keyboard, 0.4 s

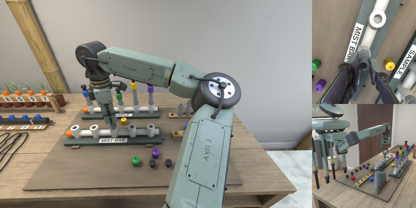R -187 349 399, 0 100 0, -36 0 93, 18. Base. Head 0 35. Camera 488, 0 58 82, 100 0 0

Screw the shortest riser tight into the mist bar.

> z13
